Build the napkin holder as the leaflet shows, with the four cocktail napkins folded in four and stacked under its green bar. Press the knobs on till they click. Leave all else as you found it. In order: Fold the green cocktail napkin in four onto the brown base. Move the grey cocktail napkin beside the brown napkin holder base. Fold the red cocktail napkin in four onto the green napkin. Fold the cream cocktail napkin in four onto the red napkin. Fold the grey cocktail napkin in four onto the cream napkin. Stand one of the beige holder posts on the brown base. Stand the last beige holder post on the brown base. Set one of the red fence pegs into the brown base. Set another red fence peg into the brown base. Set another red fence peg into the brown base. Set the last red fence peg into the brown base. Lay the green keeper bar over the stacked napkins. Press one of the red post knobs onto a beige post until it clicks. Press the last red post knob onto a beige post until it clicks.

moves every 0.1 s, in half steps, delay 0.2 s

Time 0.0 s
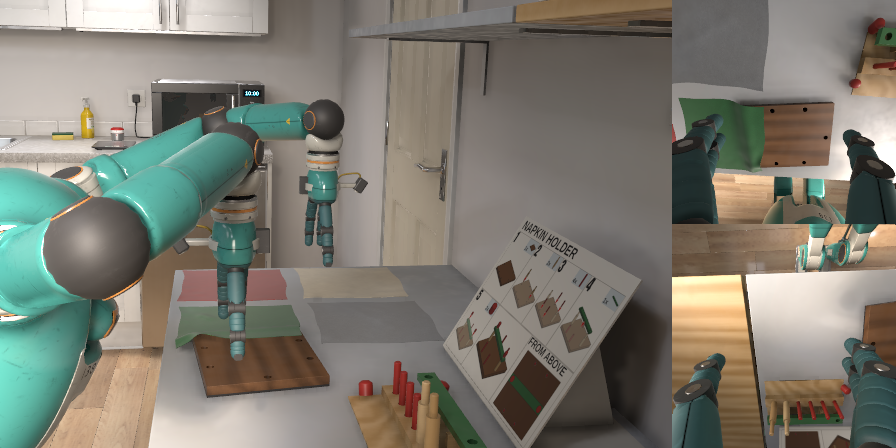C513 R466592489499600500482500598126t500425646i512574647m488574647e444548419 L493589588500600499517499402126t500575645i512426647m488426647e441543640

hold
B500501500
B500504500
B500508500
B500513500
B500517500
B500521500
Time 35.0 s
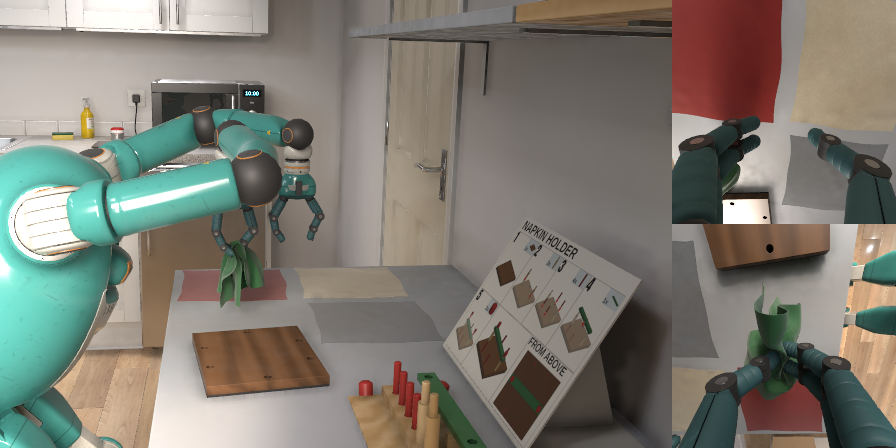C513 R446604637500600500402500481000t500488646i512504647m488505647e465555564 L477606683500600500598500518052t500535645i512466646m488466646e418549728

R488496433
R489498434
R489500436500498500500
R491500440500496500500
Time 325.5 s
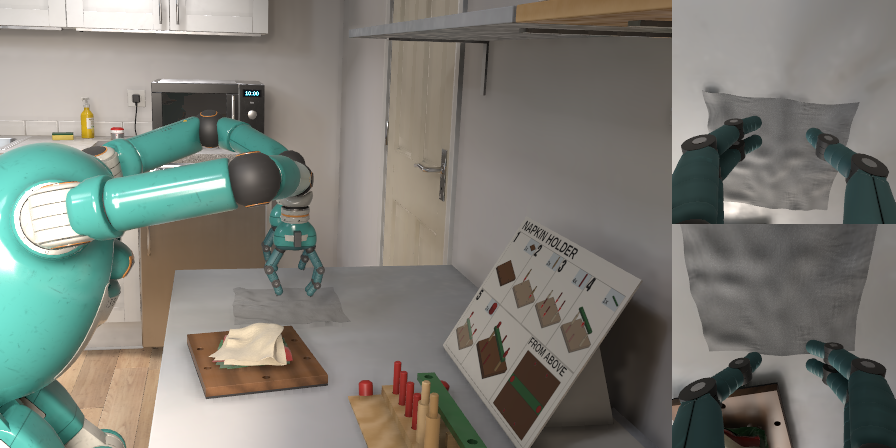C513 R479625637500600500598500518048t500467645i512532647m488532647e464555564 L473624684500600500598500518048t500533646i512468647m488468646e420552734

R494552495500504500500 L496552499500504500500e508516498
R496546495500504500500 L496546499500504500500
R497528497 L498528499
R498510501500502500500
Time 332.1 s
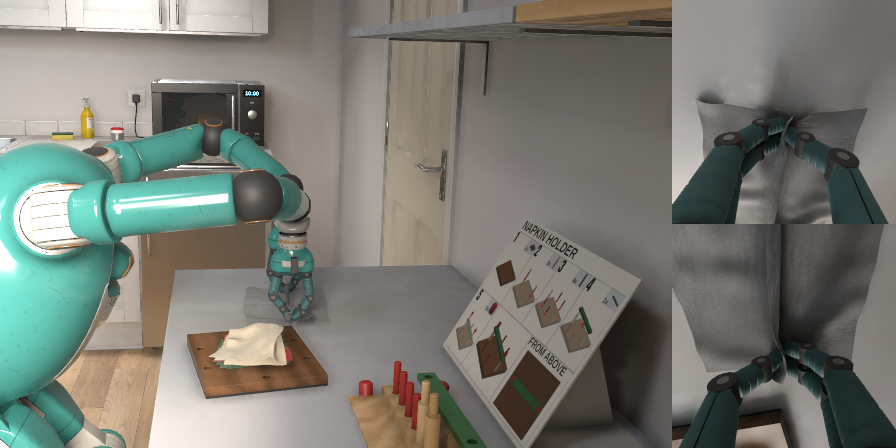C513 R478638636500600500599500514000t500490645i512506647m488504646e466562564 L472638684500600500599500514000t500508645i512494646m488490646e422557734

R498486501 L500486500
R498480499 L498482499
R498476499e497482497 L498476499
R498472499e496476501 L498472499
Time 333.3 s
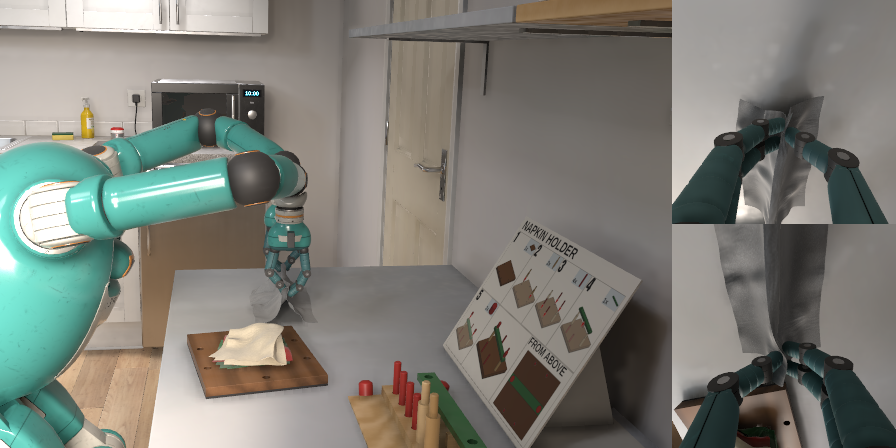C513 R476624636500600500599500514000t500491645i512506647m488504646e464554562 L470624683500600500599500514000t500508645i512494646m488490646e419550735

R480468496 L480466497
R474468495 L474468495
R467468493 L467468493
R462472492 L462472492
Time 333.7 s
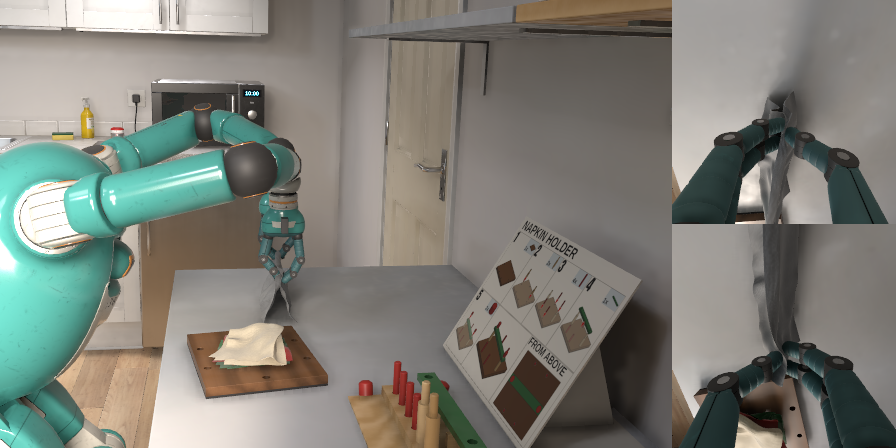C513 R471616635500600500599500514000t500491645i512506647m488504646e463549560 L466615682500600500599500514000t500508645i512494646m488490646e416547737

R460478493e491476492 L460476493
R462484492 L462484492
R465490494 L463492494e481486508
R467498493 L467498495
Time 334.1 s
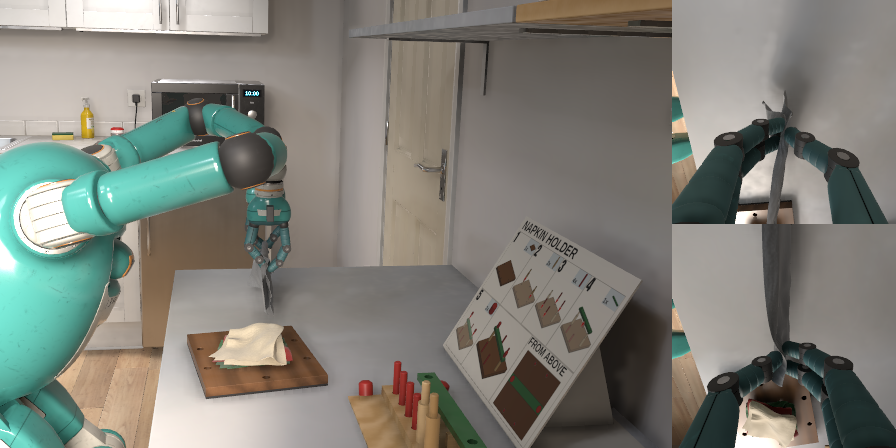C513 R464611634500600500599500514000t500491645i512506647m488504646e462546559 L459610681501600500599499514000t500508645i512494646m488490646e412544738

R471502494 L472502496
R478506496 L478506496
R484506496 L484506496
R487508498 L489508497
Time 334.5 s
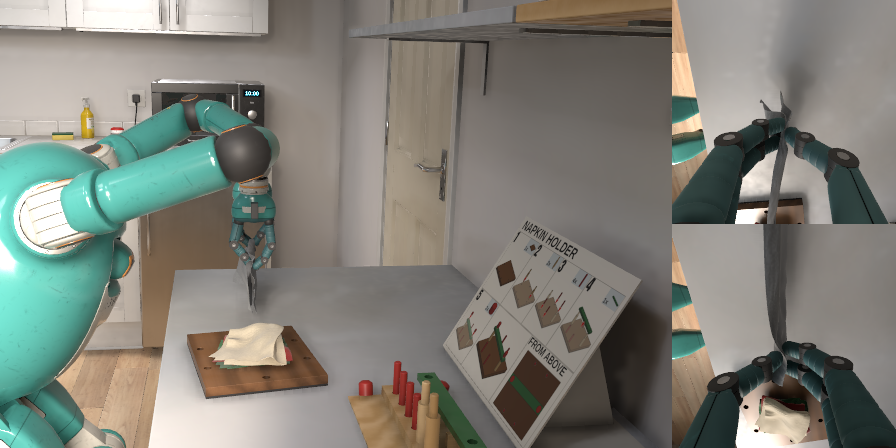C513 R457610632500600500599500514000t500491645i512506647m488504646e461544558 L451609680500600500599499514000t500508645i512494646m488490646e409542740

R491508498 L491508498
R494506500 L494504500
R498502499
hold
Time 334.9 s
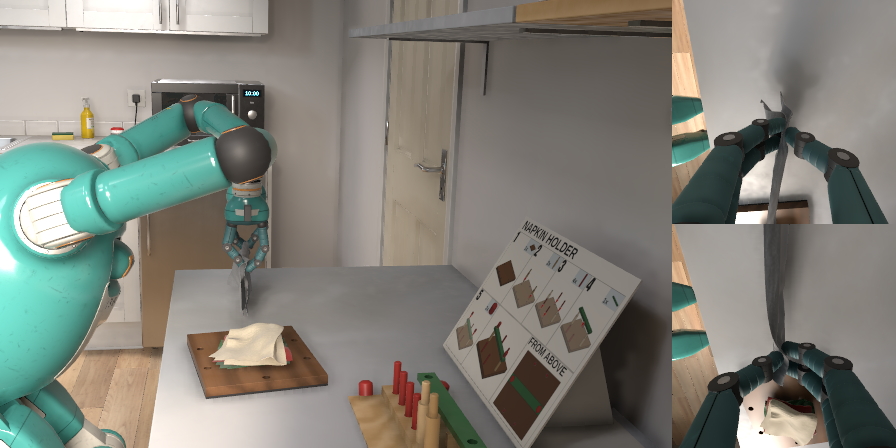C513 R454611632500600500599500514000t500491645i512505646m488504646e461544558 L449611679500600500599500514000t500508645i512494646m488490646e408543741

hold
hold
hold
hold
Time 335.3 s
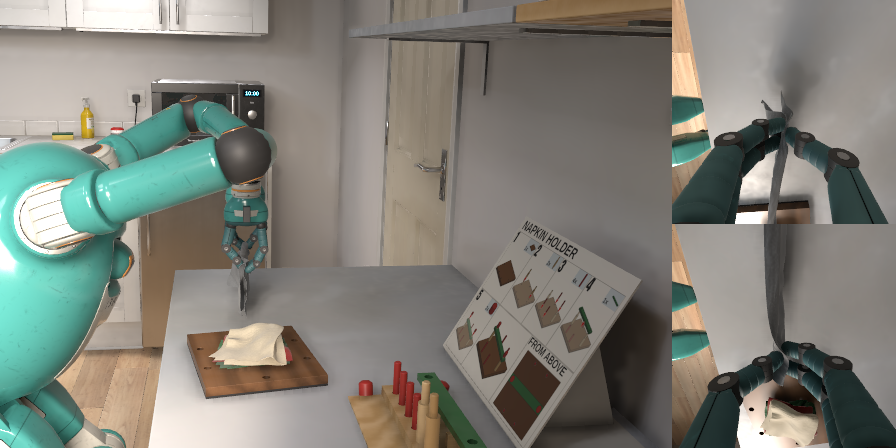C513 R454611632500600500599500514000t500491645i512505646m488504646e461544558 L448611679500600500599500514000t500508645i512494646m488490646e408543741

hold
hold
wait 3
R509506502501500504500 L507506502499500504500
R517512501500500506500 L516512504498500507500
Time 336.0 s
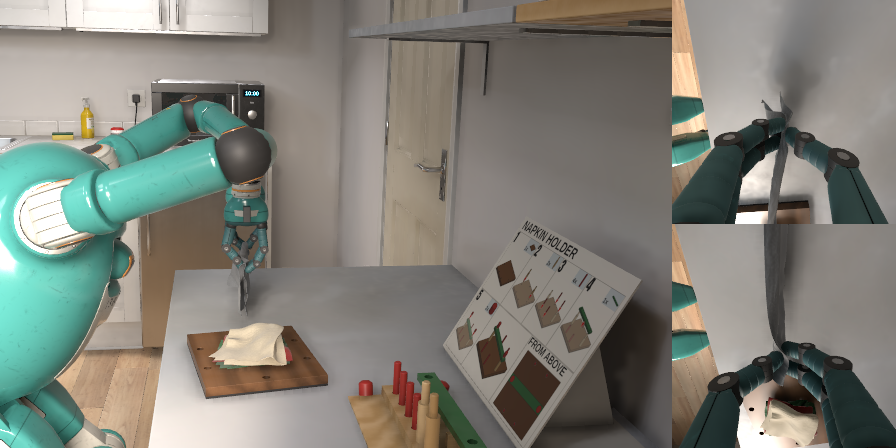C513 R454611632500600500599500514000t500491645i512505646m488504646e461544558 L448611679500600500599500514000t500508645i512494646m488490646e408543741

R521514502498500509500 L522516504498500509500
R521514502498500509500 L522514504498500509500
R521514502498500509500 L520514504498500509500
R521516502498500509500 L522514504498500509500
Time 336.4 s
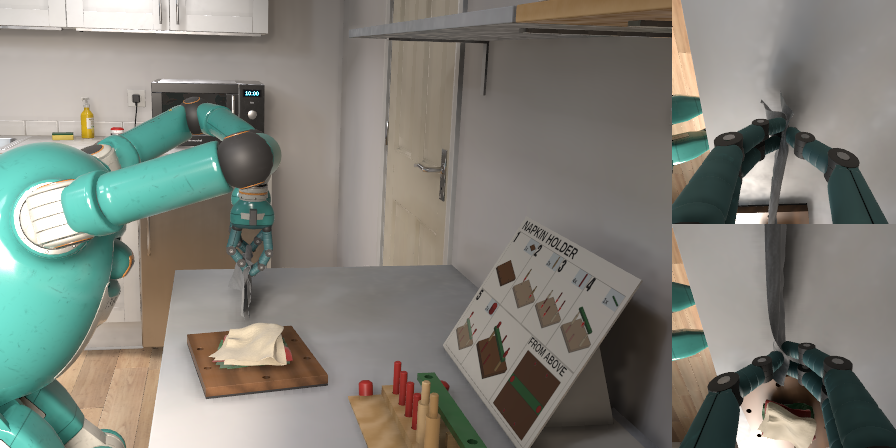C513 R457614632495600500599505514000t500491645i512505646m488504646e462548558 L452613680495600499599505514000t500508645i512494646m488490646e412545739

R524518503497500511500 L526516505499500511500
R528518504498500513500 L528518504500500513500
R530520504498500513500 L529520506498500513500
R532520503498498513500 L531520505498500513500
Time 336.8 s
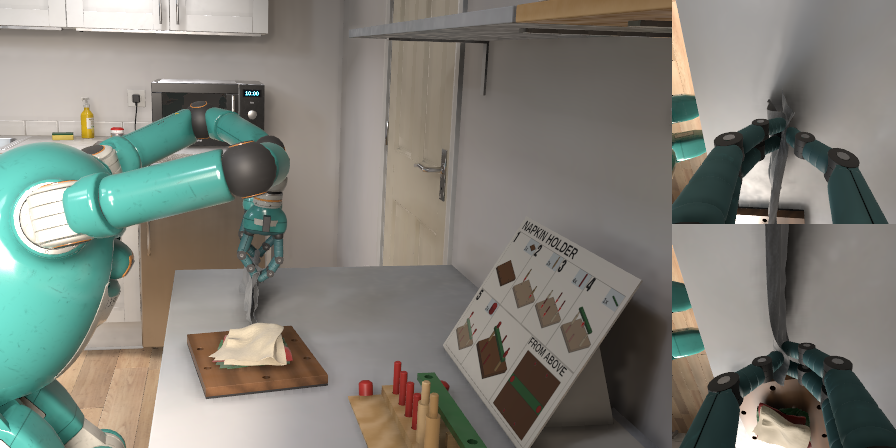C513 R461616633488599498598512514000t500491645i512505646m488504646e463551559 L456616680488599498598512514000t500508645i512494646m488490646e415547737

R530520504498498513500 L531520505498500513500
R530520504498500513500 L529520506498500513500
R528520502497500511500 L526520505500498513500
R524518503498500509500 L524518503499500511500
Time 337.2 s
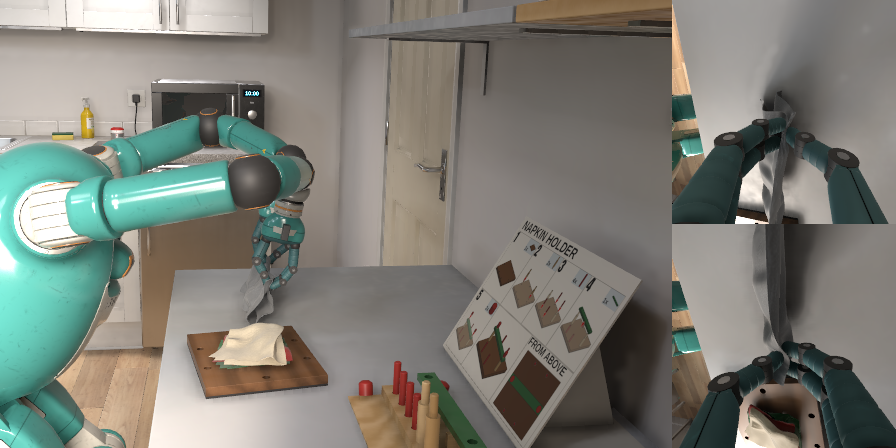C513 R468621634478597497596523514000t500491645i512505646m488504646e465557563 L462620681478597497597522513000t500508645i512494646m488490646e422551732

R521518502498500509500e501512518 L522518504498500509500
R521518502498500509500 L522518504498500507500
R521518502498500509500 L520518504500500508500
R521520502498500509500 L520520504500500508500
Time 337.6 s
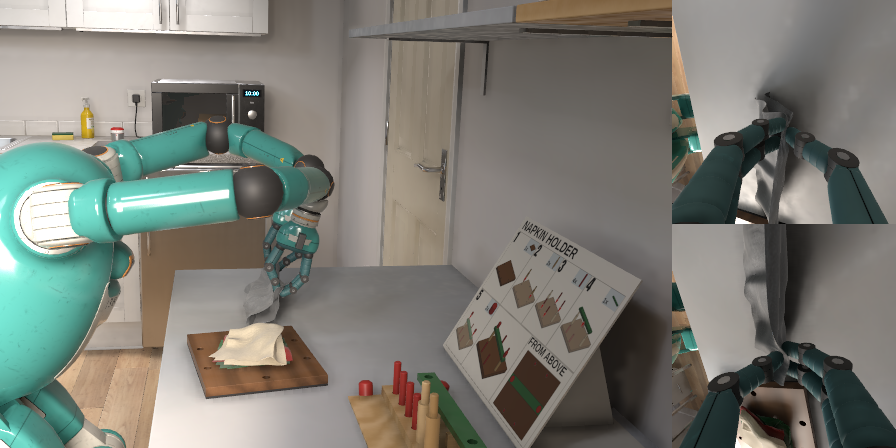C513 R474625635469595495594532514000t500491645i512505646m488504646e465562568 L468625682469595495594532513000t500508645i512494646m488490646e428556727

R521518502498500509500 L520518504498500509500
R520518503498500509500 L518518505498500509500
R517516501 L518516503
R515514502499500502500 L516514504501500502500
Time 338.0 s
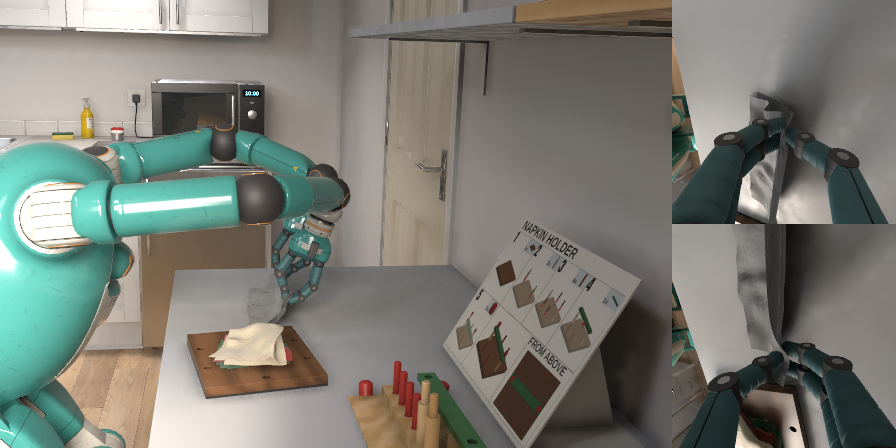C513 R477629635463593495592537513000t500491645i512505646m488504646e466565572 L472628682463593495592537513000t500508645i512494646m488490646e431559723

R515512500 L514512504501500502500
R513514500501500502500 L513512502
R515512500501500502500 L513512502501500502500
R515512502 L514512504
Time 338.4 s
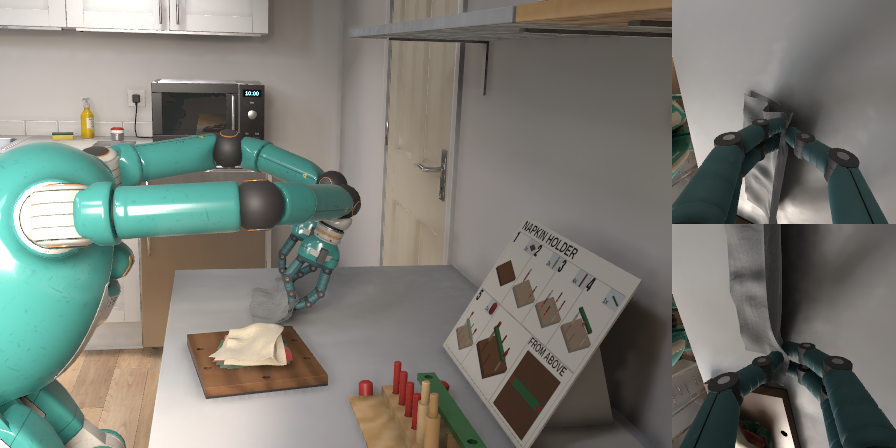C513 R481632636460591494590541513000t500491645i512505646m488504646e465569576 L475631683460591494591541513000t500508645i512494646m488490646e435563719

R513512502498500501500 L514512504499500502500
R513512500499500502500 L513510502
R508508500 L509506502
hold
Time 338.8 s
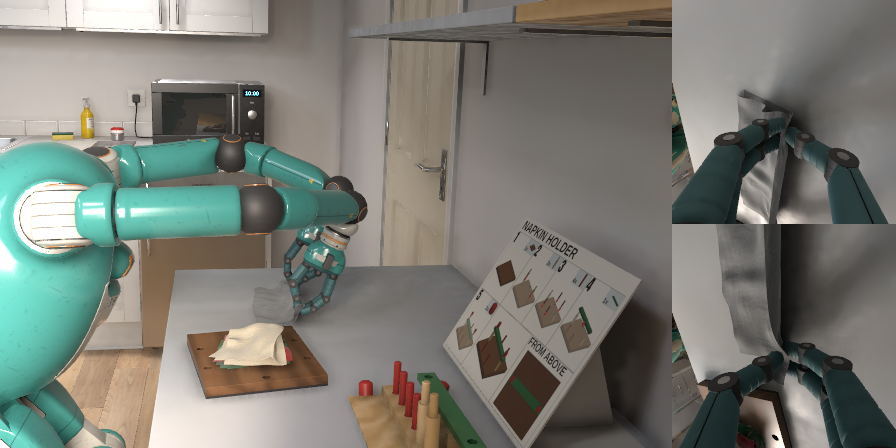C513 R484634636459591494590542513000t500491645i512505646m488504646e465571579 L478634683458591494590542513000t500508645i512494646m488490646e436565716

hold
hold
Rt500511495i500492496m500493497 Lt500490495i500507497m500508497
R504498499t500498499i500505499m500506500 L502500501t500505499i500492500m500494500
Rt500483500i500519500m500521500 Lt500522501i500475501m500479501
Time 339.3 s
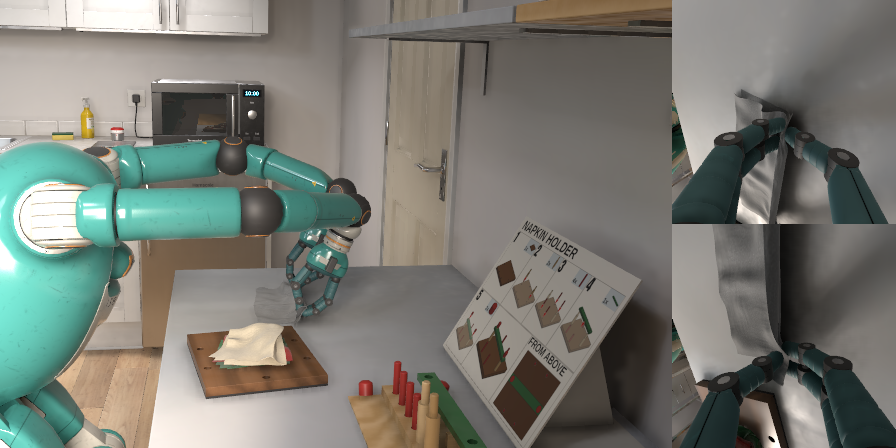C513 R485635636458590494589543513000t500491645i512505646m488504646e465572580 L479635684458591494590542512000t500508645i512494646m488490646e437566715

Rt500478501i500524501m500525501 Lt500528501i500470501m500475500
Lm500480500
R501500502i500510500m500510500
Lt500506500
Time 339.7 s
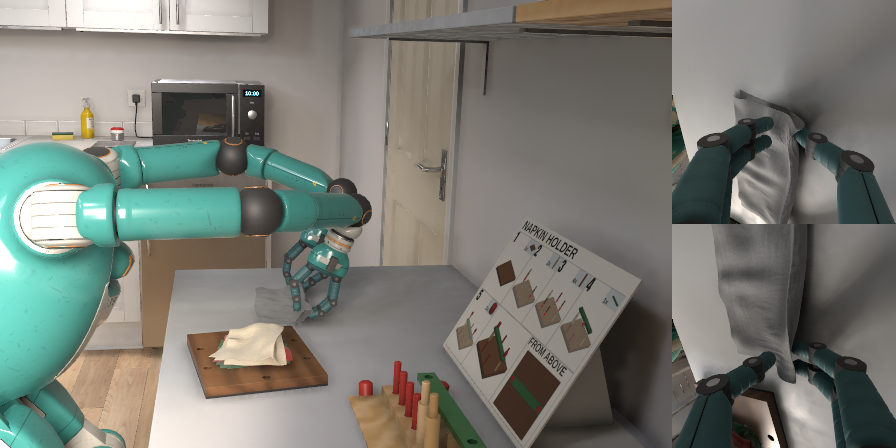C513 R485635636458590494590543513032t500474645i512524647m488524647e465572580 L479635684458591494590542513042t500530646i512471647m488471647e437566715

Lt500505500
Lt500506500
hold
L502502499t500506500
R502500501 L504502501t500505501
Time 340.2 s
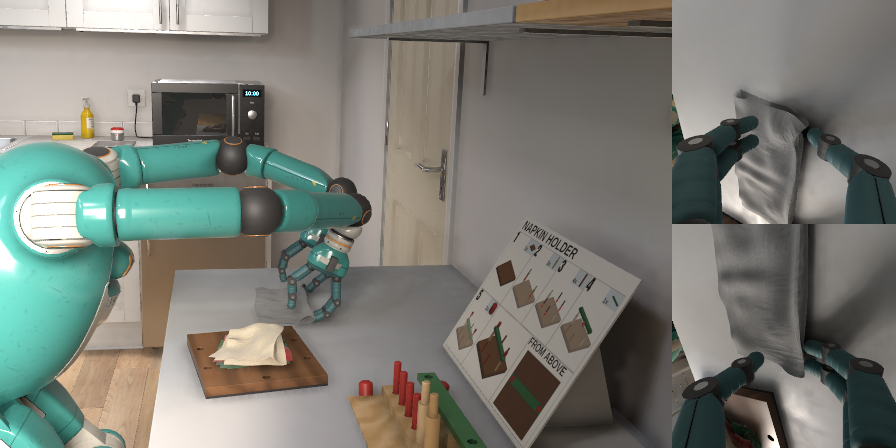C513 R485635636458591494590543513043t500469646i512530647m488530646e465572581 L479634684458591494590542513054t500535645i512464647m488464647e437566715

R504498501499500498500 L504502501t500505501
R506498500 L506502500501500498500
R508498500501500496500 L506502500501500496500
R509498502502500491500 L507500502502500493500
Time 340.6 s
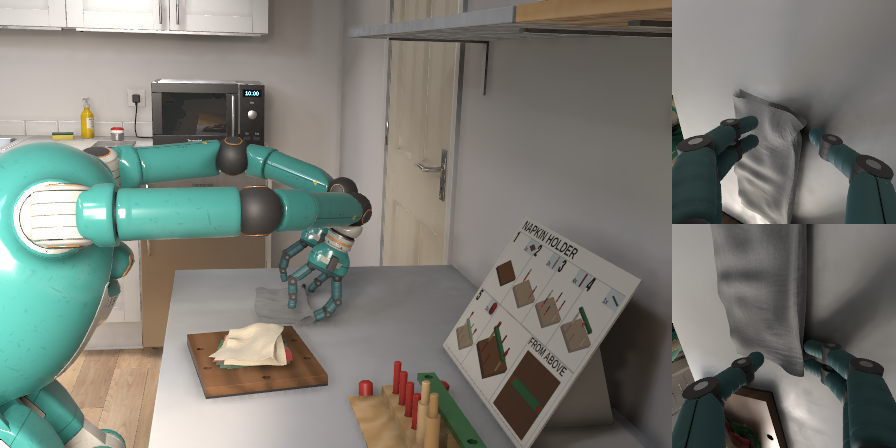C513 R486635636459591494590542513043t500469646i512530647m488530646e465572581 L480634684459591494590541513056t500537645i512464647m488464647e437566715

R509498502502500491500 L509498502502500491500
R509498502502500491500 L511498501502500491500e497488503
R511498503501500489500 L511498501501500489500t500499500e495484506
R511498503502500487500 L511498503500500487500t500497500
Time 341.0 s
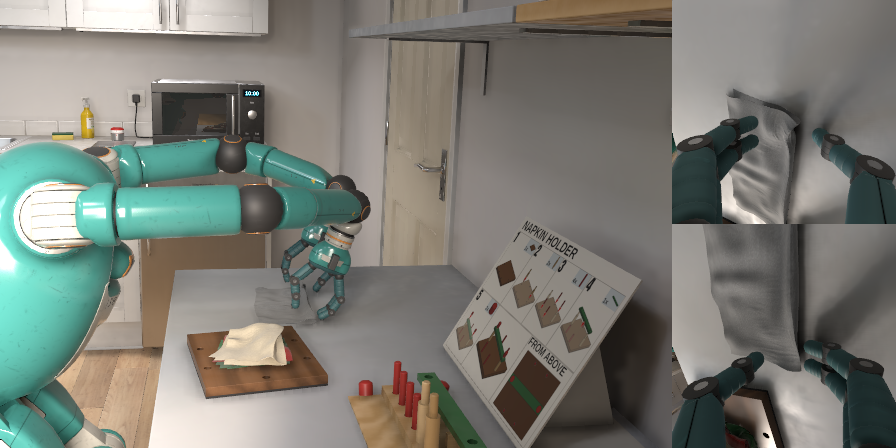C513 R488635637464593495592536513043t500469646i512530647m488530646e465571580 L482634684465593495592536513059t500541646i512464647m488464647e436564716

R513498502502500487500 L513498502502500487500
R515498502502500487500 L515498502502500487500
R517496501502500485500 L518498503502500485500
R519496501503500482500e500478487 L520496504503500482500t500499500
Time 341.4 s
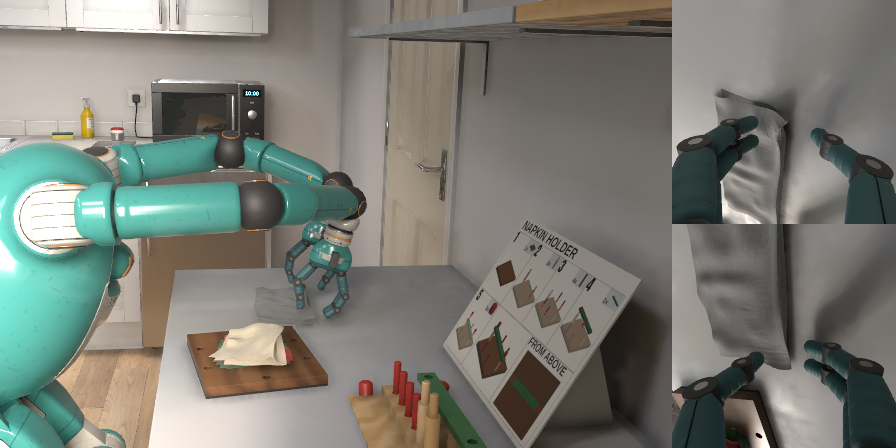C513 R491634637474596496595527514043t500469646i512530647m488530646e465569578 L485634684474596496595527514057t500538646i512464647m488464647e435562717

R518494503503500482500 L517492501503500482500
R518488503503500482500 L517488501503500482500
R513484502503500482500 L513484502503500482500
R511474503503500480500 L511474501503500480500
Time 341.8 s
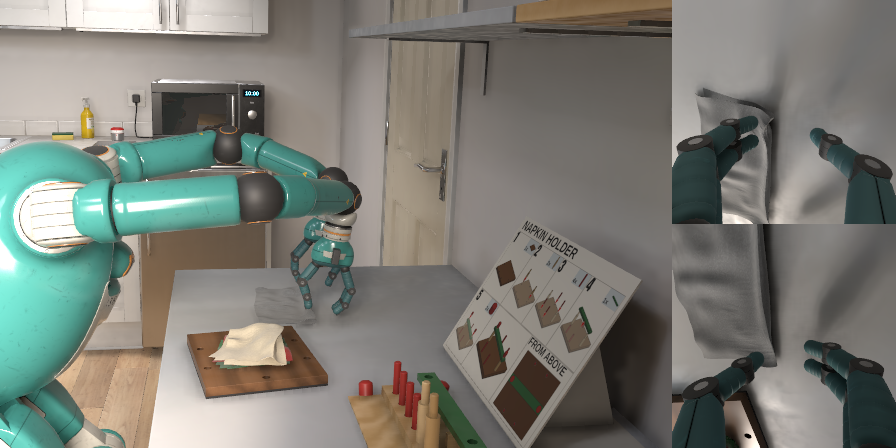C513 R495633638485599498598515514043t500469646i512530647m488530646e465565576 L489632685485599498598515514056t500538646i512464647m488464647e434560719

R504466501503500482500 L504466501501500483500
R498460501502500487500 L500462500500500487500
R490460501502492493500 L496462499500508494500
R481464506501476498500 L493464496501524498500
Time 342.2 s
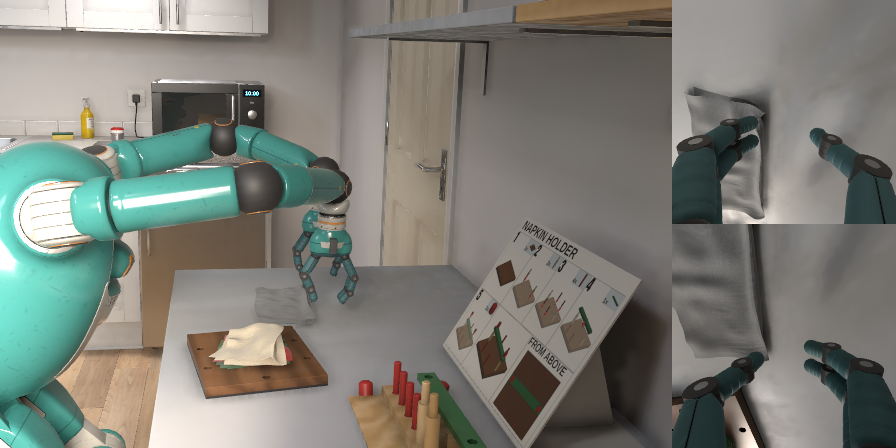C513 R497626638499600500599501514043t500469646i512530647m488530646e465559571 L491626685499600500599501514056t500537646i512464647m488464647e430554724

R470472505500466500500 L489472493500534500500
R462480507498462501500 L490480486500536500500
R457486509498462501500e496486495 L491488484500536500500
R450492508500462500500e497484497 L491494484500538500500
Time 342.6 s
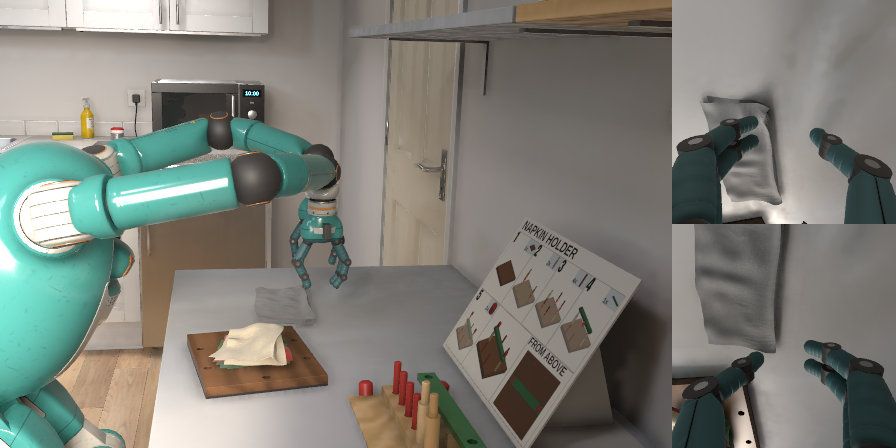C513 R492620639500600500595500532043t500469646i512530647m488530646e464556569 L489620684500600500600500496056t500537646i512464647m488464647e428552725

R446496508501464502500 L492496486500538500500
R442500507501464502500 L492498486501538502500e503498495
R456496507500472500500 L496496487498528501500
R478500502500486500500 L498502492498514501500
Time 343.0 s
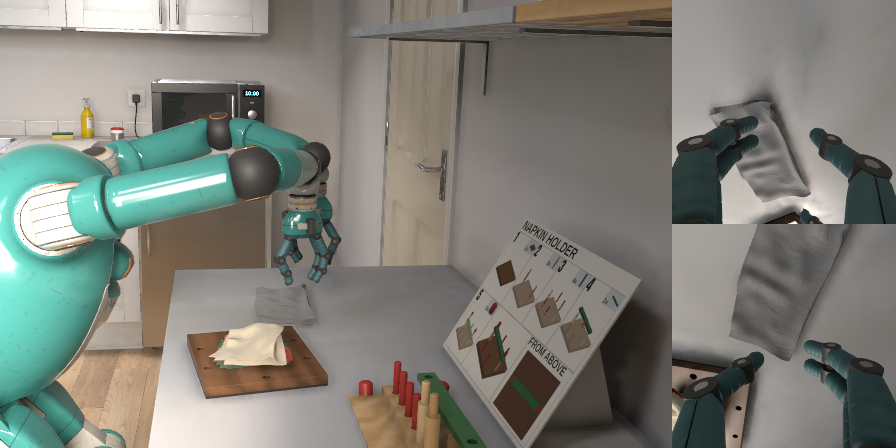C513 R481619641500600500582500557043t500469646i512530647m488530646e464553568 L487618681501600500595500468056t500537646i512464647m488464647e428552725

hold
hold
hold
R492504507500488500500 L502502493500512500500t500501500i500499500m500499500
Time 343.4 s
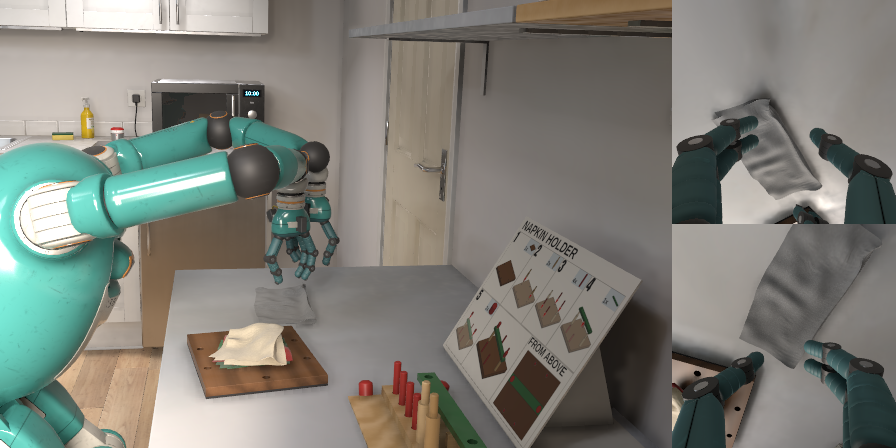C513 R476619641500600500576500565043t500469646i512530647m488530646e464552567 L487618679500600499591500459056t500537646i512464647m488464647e428551724

R483506513500476500500 L502504487500526500500
R480506516500470500500 L503504482500530500500
R480504516500470500500 L503504482500530500500
R479506514500470500500 L503504482500532500500
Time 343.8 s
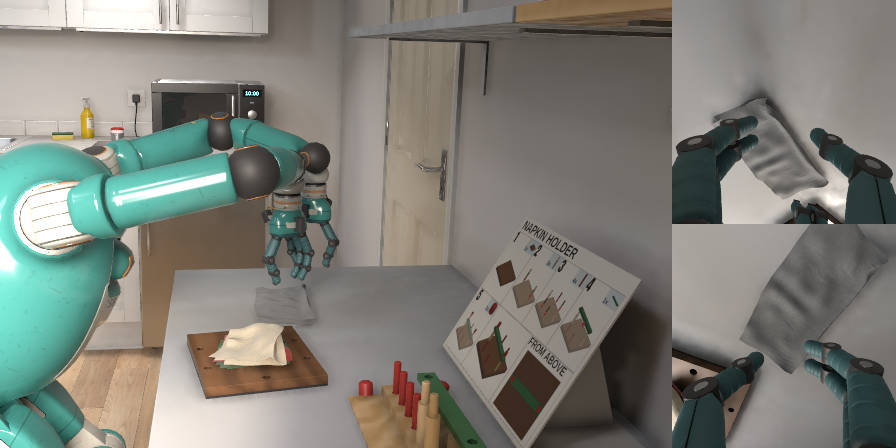C513 R474619643500600500568500573043t500469646i512530647m488530646e464553568 L487619678500600500586500448057t500538646i512463646m488464647e429552723

R479506514500470500500 L503504482500532500500
R480506516500470500500 L503502482500532500500
R480506516500470500500 L503504482500532500500
R480506516500470500500 L503506482500532500500
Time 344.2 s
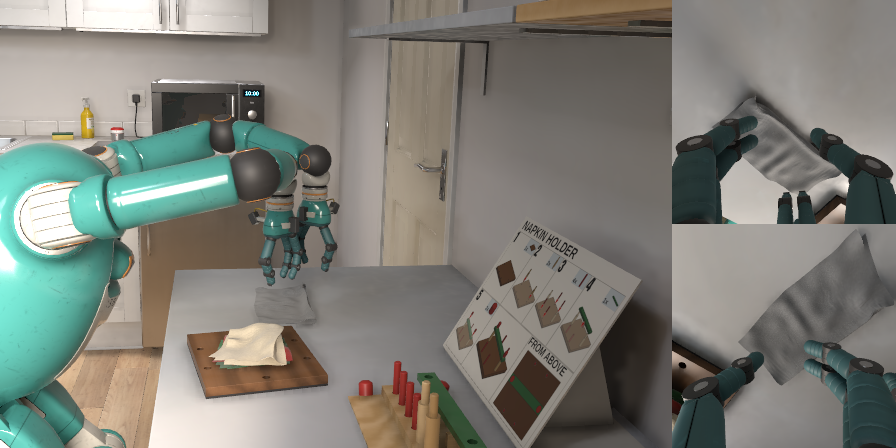C513 R469621647500600500548500588043t500469646i512530647m488530646e464555572 L488619673500600500569500428058t500538646i512463646m488463647e432554721

R482506516500472500500 L503506482500530500500
R486508517499472496500 L501508483500530500500
R488510516498472494500e496496522 L499510482500530500500
R489510518498472494500 L496512480500530500500
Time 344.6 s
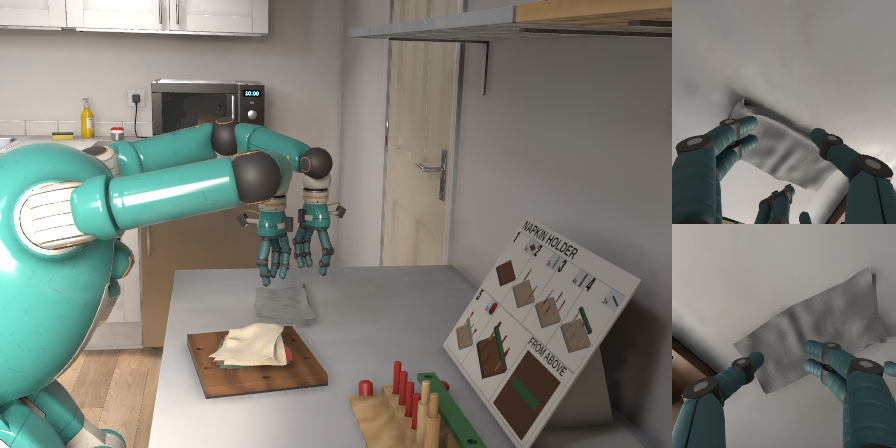C513 R465622650501600500527500596043t500469646i512530647m488530646e464556576 L489621670500600500550500414058t500538646i512463646m488463647e433555718

R491510517500472494500 L498512480500530500500
R491514517500472492500 L499514482500530500500
R491512517500472492500 L499514482500530500500
R491512517500472494500 L495516483500530500500
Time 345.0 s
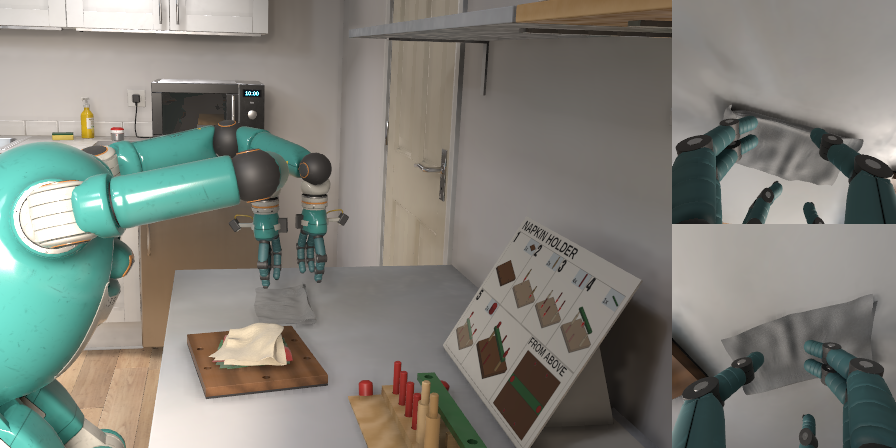C513 R463625654506600500507500600043t500469646i512530647m488530646e463556580 L488623665500600500530500404058t500538646i512463646m488463647e435557716

R492514515500474494500 L493518483500528500500
R497516511 L491520484500518500500
R498518507499496498500 L490524486
R499520504 L486528489e500502500
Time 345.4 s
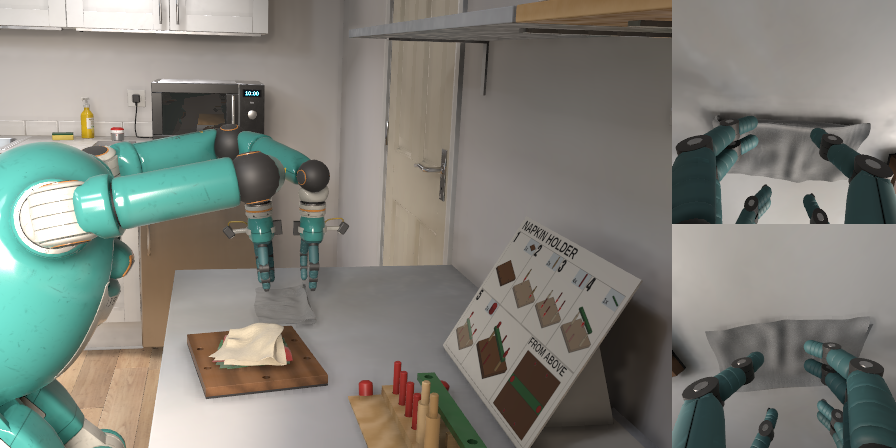C513 R462627657510599501490500599043t500469646i512530647m488530646e463557582 L487627662500600500512500401058t500538646i512463646m488463647e436558715

R499520502 L488530493
R499516502 L488526495
R501512502 L491524497
L493516498
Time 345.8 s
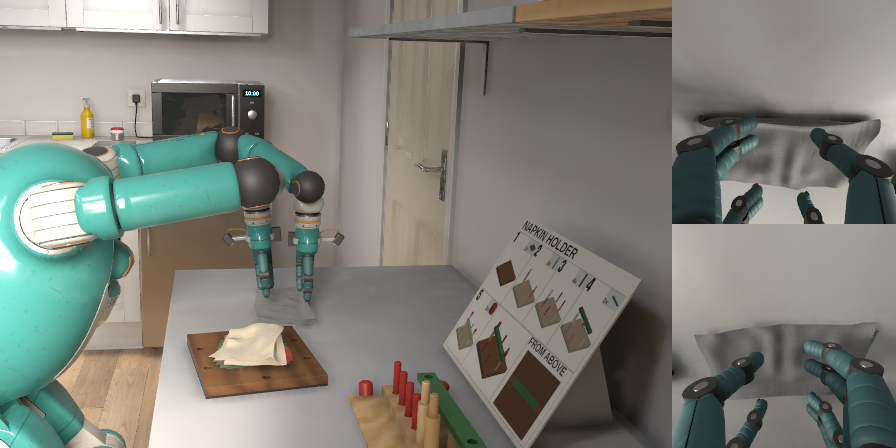C513 R462632658511599501489500599043t500469646i512530647m488530646e463560584 L484633660500600500511500401058t500538646i512463646m488463647e437560714

hold
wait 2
L501502502
L501506502
L500510500
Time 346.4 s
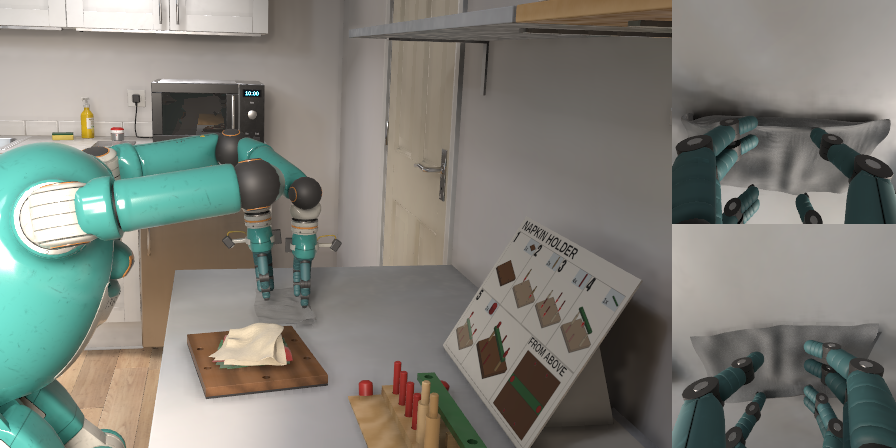C513 R462632658511599501489500599043t500469646i512530647m488530646e463561584 L483635660500600500511500401058t500538646i512463646m488463647e437561715

L502510499
L502508499
L500506500
L498506501
